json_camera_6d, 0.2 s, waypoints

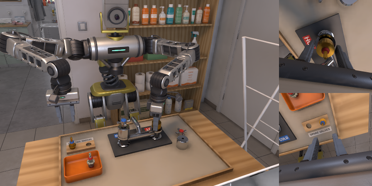R -286 101 779, -3 90 45, -96 9 -25, 36. L 75 137 876, -2 90 44, -23 43 -88, 52. Base. Camera 1437, 2 -90 -44
{"right": {"position": [-0.286, 0.101, 0.779], "rotation": [0.262, 0.436, -0.861, -0.965, 0.094, -0.246], "gripper": 0.036}, "left": {"position": [0.075, 0.137, 0.876], "rotation": [0.974, 0.121, -0.193, -0.226, 0.428, -0.875], "gripper": 0.052}, "base": [0.000, 0.000, 0.000]}

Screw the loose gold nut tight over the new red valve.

{"right": {"position": [-0.286, 0.100, 0.779], "rotation": [0.262, 0.436, -0.861, -0.965, 0.094, -0.246], "gripper": 0.036}, "left": {"position": [0.075, 0.137, 0.876], "rotation": [0.970, -0.086, 0.225, 0.240, 0.436, -0.867], "gripper": 0.052}, "base": [0.000, 0.000, 0.000]}
